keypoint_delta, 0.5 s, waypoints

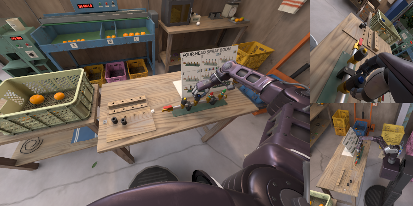R 259 463 410, -1 100 0, -100 -1 -2, 26, tips 13 19 104, 20 59 105, 5 57 105, -9 34 55, -18 33 50. Base. Head -9 52. Camera 568, 0 79 61, 100 0 0

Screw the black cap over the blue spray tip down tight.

R500500499483499500520500501t502521494i499489497m500489496r500500498l501500497 B500500500
